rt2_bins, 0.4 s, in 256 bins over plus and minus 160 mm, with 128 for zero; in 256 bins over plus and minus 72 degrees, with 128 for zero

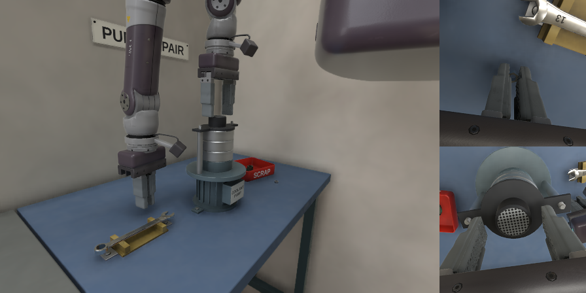R 384 10 236, 1 -1 -100, 1 100 -1, 66. L 473 161 32, 0 0 -100, -14 99 0, 11. Base. Camera 56 447 276, 58 -79 -23, -80 -60 3

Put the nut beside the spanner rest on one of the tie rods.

0 117 94 140 128 128 137 75 124 124 198 128 129 186 255 128 128 128
